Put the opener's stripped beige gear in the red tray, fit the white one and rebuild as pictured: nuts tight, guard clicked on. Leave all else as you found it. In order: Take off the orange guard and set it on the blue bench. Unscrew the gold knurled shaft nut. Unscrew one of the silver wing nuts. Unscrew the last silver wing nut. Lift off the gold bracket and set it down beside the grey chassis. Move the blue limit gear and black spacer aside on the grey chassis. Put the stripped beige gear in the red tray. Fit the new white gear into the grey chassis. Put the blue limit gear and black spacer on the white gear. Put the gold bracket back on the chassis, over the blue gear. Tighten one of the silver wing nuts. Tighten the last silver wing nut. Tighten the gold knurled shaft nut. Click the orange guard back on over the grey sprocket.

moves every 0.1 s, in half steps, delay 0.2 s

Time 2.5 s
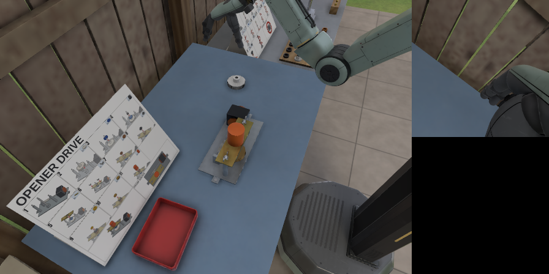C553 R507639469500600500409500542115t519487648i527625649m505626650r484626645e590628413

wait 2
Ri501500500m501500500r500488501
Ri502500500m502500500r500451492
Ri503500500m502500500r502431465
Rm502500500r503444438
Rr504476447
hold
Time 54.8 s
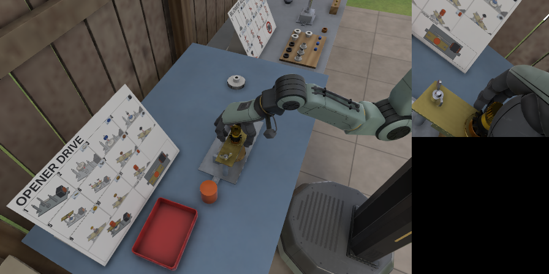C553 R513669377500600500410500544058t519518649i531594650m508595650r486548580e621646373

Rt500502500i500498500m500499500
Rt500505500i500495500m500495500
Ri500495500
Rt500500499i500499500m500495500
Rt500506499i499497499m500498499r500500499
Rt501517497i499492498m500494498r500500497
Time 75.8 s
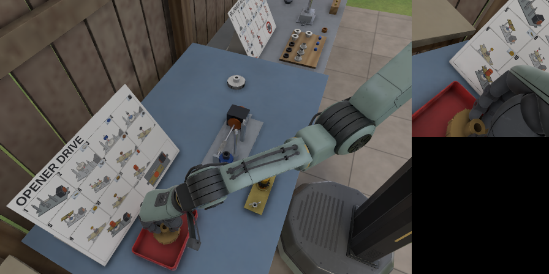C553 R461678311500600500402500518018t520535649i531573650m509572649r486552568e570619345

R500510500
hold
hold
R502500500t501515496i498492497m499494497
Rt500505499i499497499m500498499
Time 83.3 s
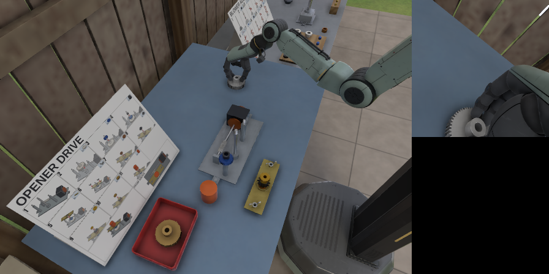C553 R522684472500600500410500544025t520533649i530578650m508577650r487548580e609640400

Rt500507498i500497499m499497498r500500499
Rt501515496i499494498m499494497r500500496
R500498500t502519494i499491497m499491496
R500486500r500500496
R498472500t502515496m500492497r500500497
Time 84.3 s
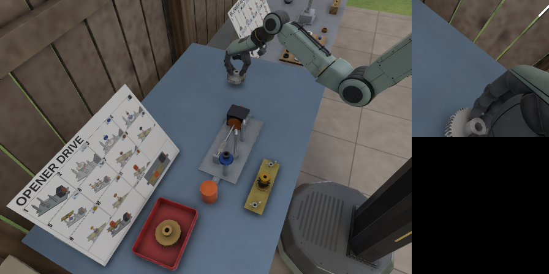C553 R522675471500600501410500544019t519536648i531574650m508573650r487549572e608640401

R492452412
R490460399r500501498
R491462397
R492464399
R492464399
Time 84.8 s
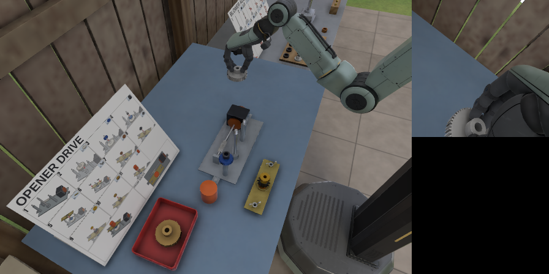C553 R520658452500600501410499544018t519536648i531574650m508573650r486550568e608641395

R490462399
R490464399
R490468399
R490470399
R491480405
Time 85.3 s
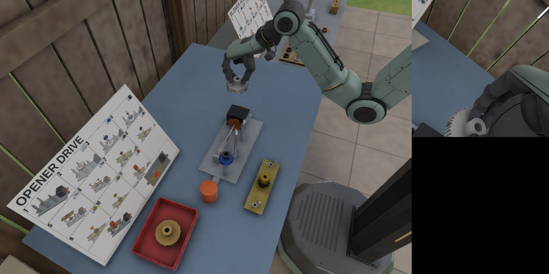C553 R518648424500600501410499544018t519536648i531574650m508573650r486551567e609643386

R492490412
R492498414
R492502414
R492504414
R493504418t503519495i498491497r500501500
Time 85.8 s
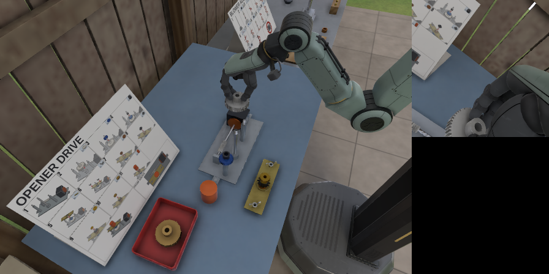C553 R515643398500600501410500544018t519536648i531574650m508573650r486551567e608643378

R493504430
R495502446
R499500471
hold
hold
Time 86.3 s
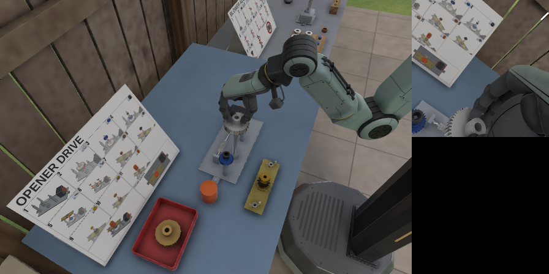C553 R513644378500600501410500544018t520536648i531574650m508573650r486552567e607643372

R500500502
hold
R500510500
R500520502
R500522502
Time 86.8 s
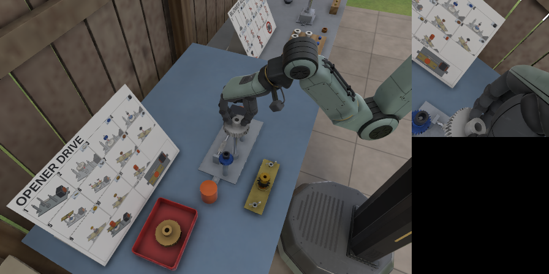C553 R513644377500600500410500544018t520536648i531574650m508573650r486552567e607643372

R500522500
R500530500
R500540500
R502558500
R500572500500500502500
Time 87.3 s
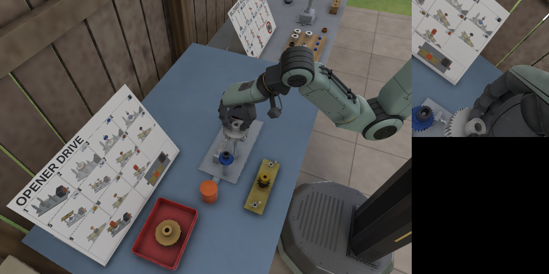C553 R513651377501600500410500544018t520536648i531574650m508573650r486552567e611644372

R500576500
R500572500
R500560500t503519494m499492497
R500544500
R500530500
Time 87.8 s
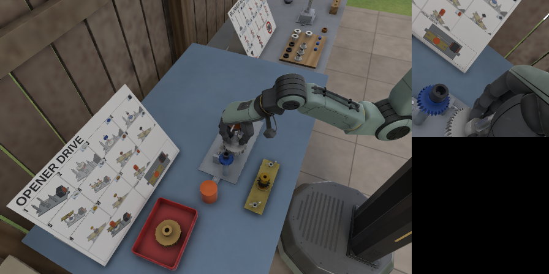C553 R513670377500600500410500544018t520536649i531574650m508573650r486552567e621646373

R500522500
R500514500
hold
hold
Rt501510498i499495499m500496499
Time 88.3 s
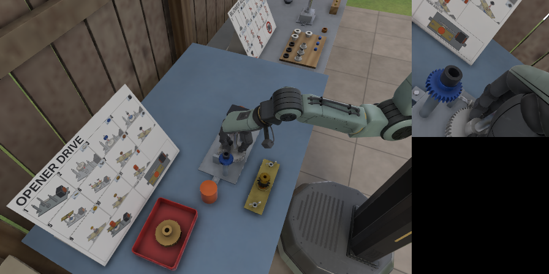C553 R513679377500600500410500544018t520536648i531574650m508572650r486552567e625646373

Rt500499500i500499500m500499500
Ri500501500m500501500
hold
Rt500500499i500501500m500501500
Ri500501500m500501500
Rt500496500i500506500m500506500r500500501
Rt500491500i500509499m500513499r500498505
Rt500489501i500511500m500513500r500497508
Rt500491500i500510500m500510500r500497508
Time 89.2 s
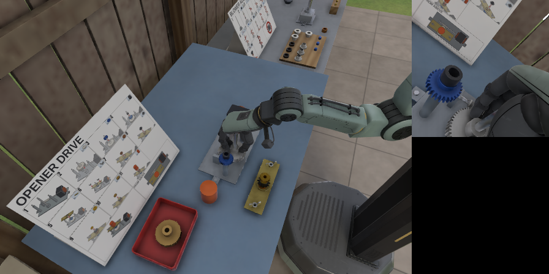C553 R513679377500600500410500544028t520531648i531579650m508578650r486552568e625646373

Rt500496500r500499506
Rt500499500r500500504
hold
hold
R500486500
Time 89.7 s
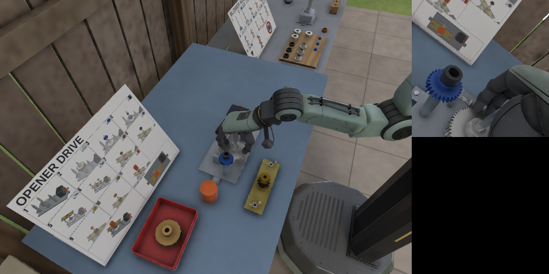C553 R513679377500600500410500544050t520521648i531591650m508590650r487548579e625646373

R500460500
R500440500
R500432500
R492440487
R484458465
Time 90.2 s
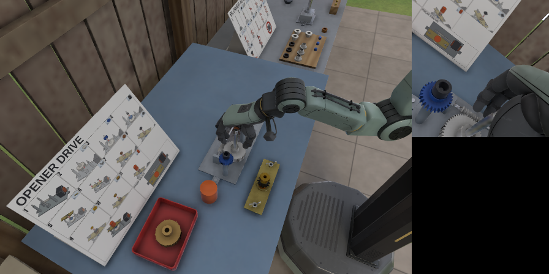C553 R513669377499600500410499544050t520521649i531591650m508591650r487549579e622646373

R474478447
R470492438
R471504442
R477516456
R487526471
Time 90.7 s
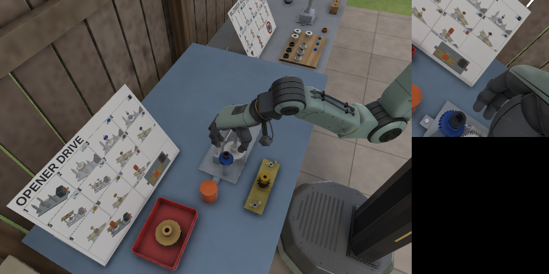C553 R507661365500600501410500544050t520521649i531591650m508591650r487549579e612644370

R494532487
R499528496
hold
R500502500
hold
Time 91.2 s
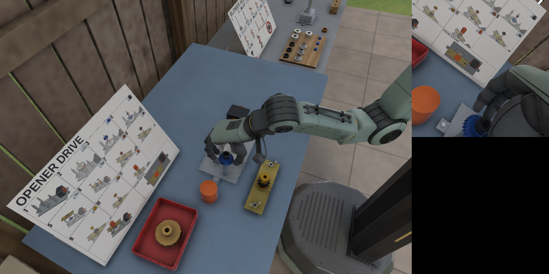C553 R505668359500600500410500544050t520521649i531591650m508591650r487549579e611644368

hold
Rt500504500i500497500m500497500
Rt500506500i500495500m500495500
hold
Rt500504500i500495500m501495500
Rt500504500i500495500m501495500
Ri500495500m500495500
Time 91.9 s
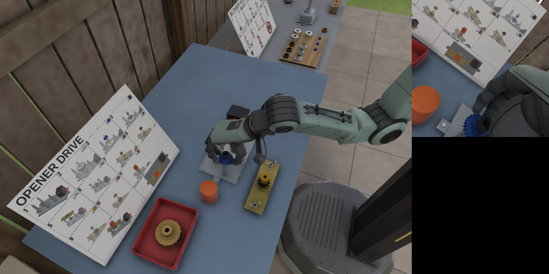C553 R505668359500600500410500544041t520526649i531587650m508586650r487549579e611644368

Rt500499500i499495500m499500500
Rt500503499i499499499m500499499
Rt500509498i499498499m500497499r500500498
Rt501511498m500496499r500500496
R500494500t501509499i500497500
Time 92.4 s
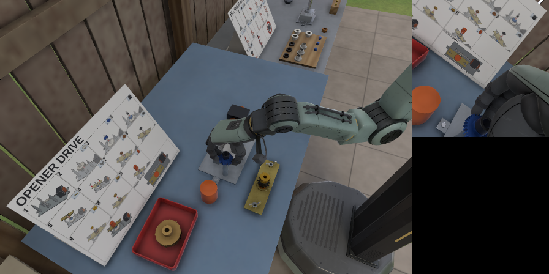C553 R505668359500600500410500544036t520527649i531581650m508583650r487549579e611644368

R500482500i500496500m500495499r500500497
R500466500i500495499r500500497
R500452500r500500497
R503446505t500509498i499496499m500495498r500501497
R506442513r500501497
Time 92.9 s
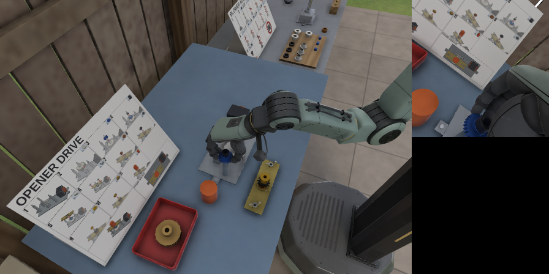C553 R504664359500600500410500544034t520529649i531582650m508582650r487549574e610644368

R513450529t500510498i499496499r500501497
R523468546t501511498i499495499r500501497
R529486558t501512497m500494498r500501498
R528494561r500502498
R524502551
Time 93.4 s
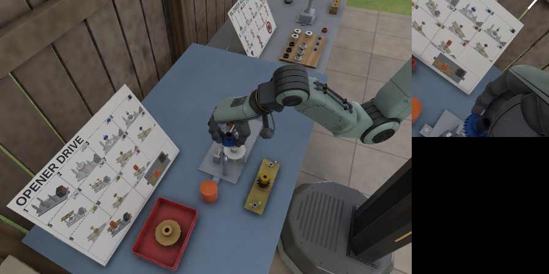C553 R508651365499600500410499544034t520529649i531582650m508582650r486550569e606643369

R515514531
R506520515
R503524505
R502524500
R500522500
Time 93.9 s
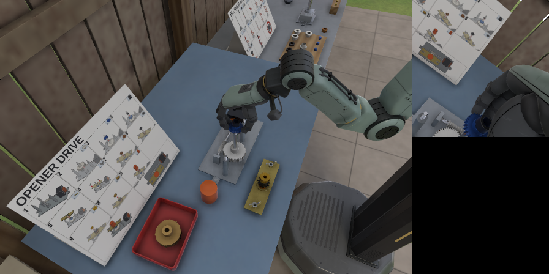C553 R513652377500600500410500544033t520529648i530582650m508582650r486552567e613644372

R500524500
R500528500
R500538500
R500552502
R500556502
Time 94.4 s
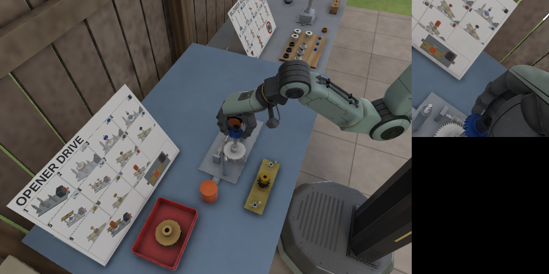C553 R513659377500600500410500544034t520529648i530582650m508582649r486552567e617645373

R500552500
R500544500
R500532502
R500520502
hold
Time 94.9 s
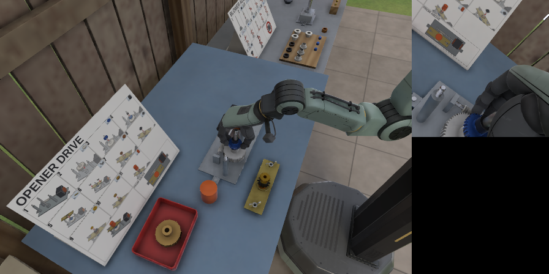C553 R513673377500600500410500544034t520529648i530582650m508582649r486552567e623646373

hold
hold
Rt500506499i500497499m500497499
Rt499500500i500499500m500499500
Rt500499500i500501500m500501500
R500500500
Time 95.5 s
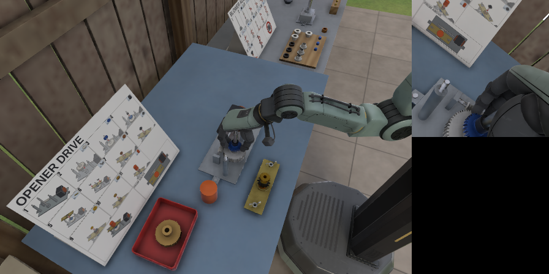C553 R513676377500600500410500544034t520529648i531582650m508582649r486552567e624646373

Rt500500499i500502500m500501500
Rt500499500m500502500
Rt500496500i500505500m500505500r500500501
Rt500492500i500509500m500509500r500498505
Rt499490500i500511500m500511500r500499506
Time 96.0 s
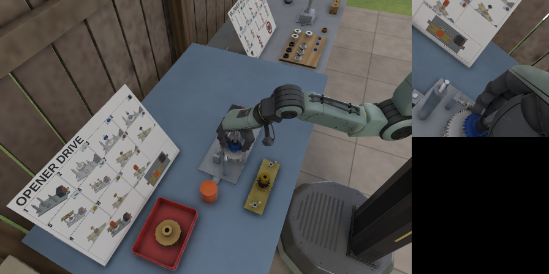C553 R513676377500600500410500544038t520526648i531584650m508584650r486552567e624646373

Rt499492500i500509500m500509500r500499506
Rr500499506
Rr500498505
Rr500498504
hold
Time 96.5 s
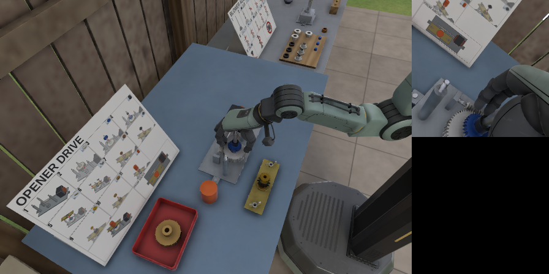C553 R513676377500600500410500544062t519515648i531597650m508597650r487550575e624646373

R500484500
R500456500r500500501
R498430500
R498412500
R503406496
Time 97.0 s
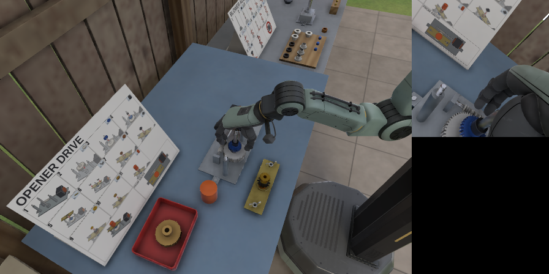C553 R513671377500600500410500544064t519515648i531597650m508597650r487548579e622646373

R508408489
R521432469
R540470440
R554496422
R558504418
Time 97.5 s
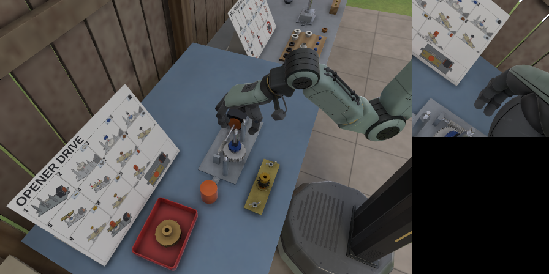C553 R515648373499600500410499544064t519515648i531597650m508597650r487548580e612644371

R556516422
R551532427
R540556442498500498500
R524580465
R511584486
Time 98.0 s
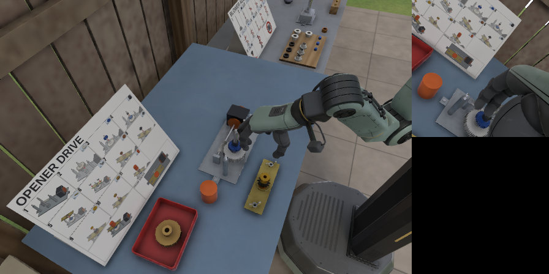C553 R530651352499600501410499544064t519515648i531597650m508597650r487548580e623646369

R503574496
R500550500
R502522500
hold
hold
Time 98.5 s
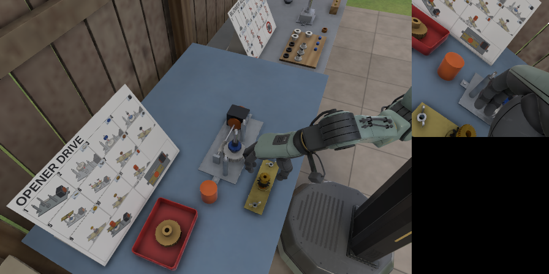C553 R533670347500600500410500544064t519515648i531597650m508597650r487548580e633647373

hold
R500524500
R500550500
R500560500
R500556500
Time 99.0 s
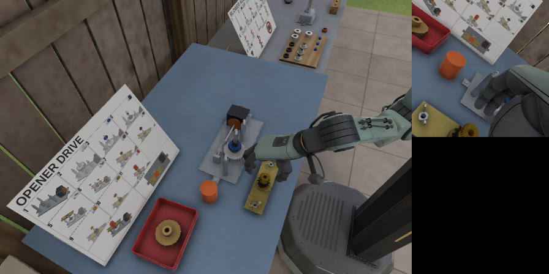C553 R534673347500600500410500544064t519515648i531597650m508597650r487548580e634647374

R502546500
R502534500
R500524500
R500518500
R500510500
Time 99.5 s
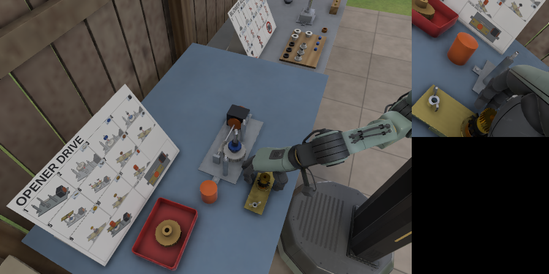C553 R534687347500600500410500544064t519515648i531597650m508597650r487548580e638647376

hold
hold
Rt500502500i500498500m500498500
Rt500505500i500495500m500495500
Rt500505500i500495500
Rt500505500i500495500m500495500
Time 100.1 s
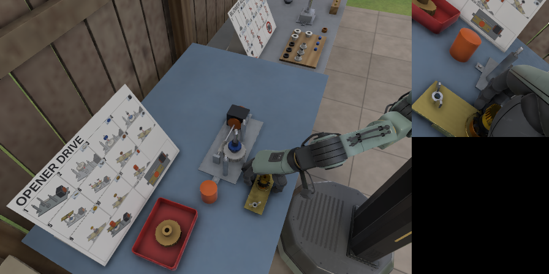C553 R534689347500600500410500544062t519516648i531596650m508596650r487548580e638647376

Rt500499500i500495500m500495500
Rt500500501i500499500m499500500
Rt501510499i499496499m500496499r500501498
Rt502522497i499492499m500492498r500500496
Rt502528494i499488498m500488497
R500492500t502526495i499488498r500500496
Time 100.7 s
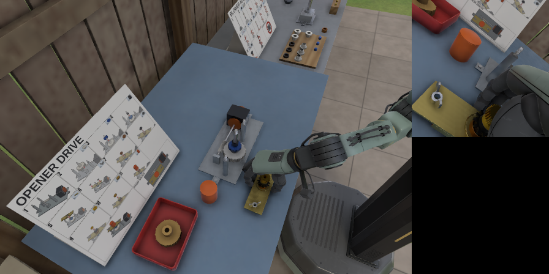C553 R534689347500600500410500544052t519520649i530591650m508591650r487549579e638647376

R500482500t502527494i499485497m499486496r500500497
R498474500r500500497
R500466500r500501497
R500452500r500501497
R500442500
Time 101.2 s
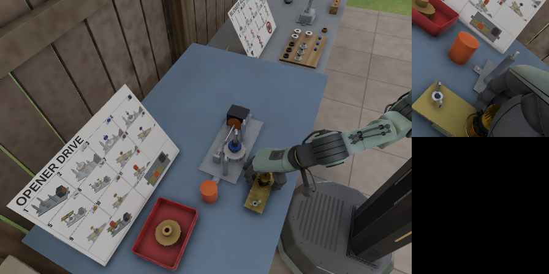C553 R534686347500600500410500544050t520521649i531590650m508591650r487548573e638647376

R500436500r500501497
R500432500
R500428500
R500428500r500502499
R498428502
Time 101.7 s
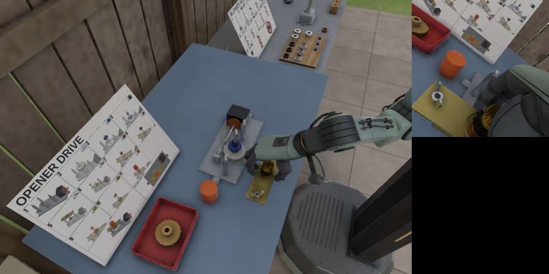C553 R534670347500600500410500544050t520521649i531590650m508590650r486550568e634647374

R497430508
R489438518
R479448531
R471464542
R465480549
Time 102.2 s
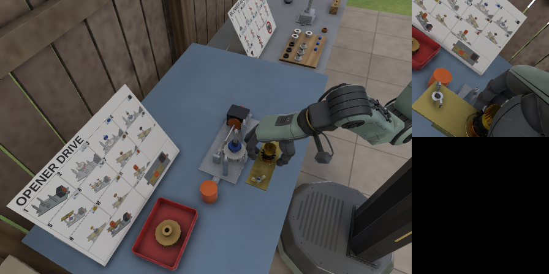C553 R532652350500600500410500544050t520521649i531590650m508590650r486552568e625646370

R463490551
R463492551
R465494553
R465494553
R467494549
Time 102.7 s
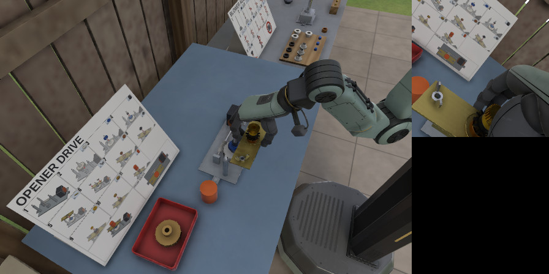C553 R522648364500600500410501544050t520521649i531590650m508590650r486552568e617645369

R470494546
R476502535
R484512524
R492518511
R500520502
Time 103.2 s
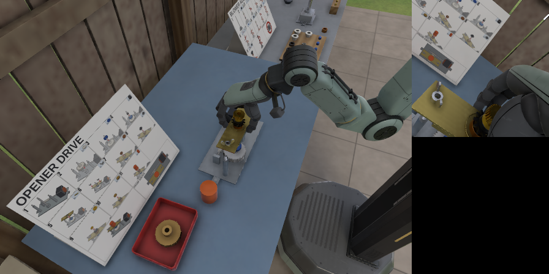C553 R514649376500600500410501544050t520521649i531590650m508590650r486552568e611644372

R502512500t501527494
hold
hold
hold
R500496498500498500500
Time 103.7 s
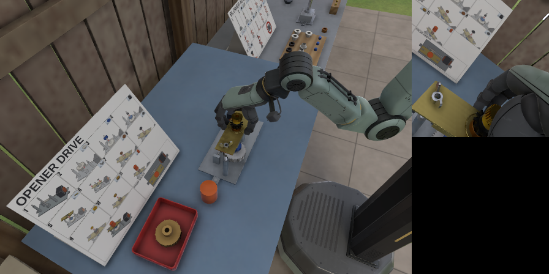C553 R513653377500600500410500544050t519521649i531590650m508590650r486552568e613645372

hold
R502504500
R502512500
R502516498
R502518498
R500518500
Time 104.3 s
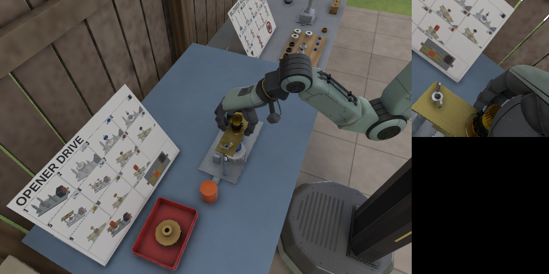C553 R513655377500600500410500543050t519521649i531590650m508590650r486552568e614645373

R500518500
R500518500
R502516500
R502508500
hold
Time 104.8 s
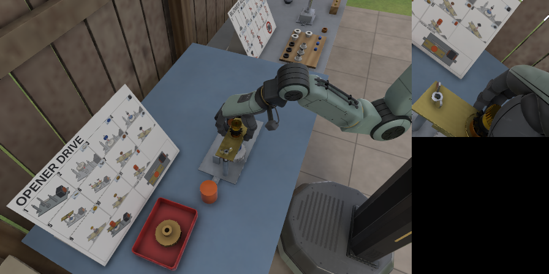C553 R513661376500600500410500543050t519521649i531590650m508590650r486552568e617645373

hold
R502498502498500502500
R502502502496498501500
R502504502498498502500
R500506500
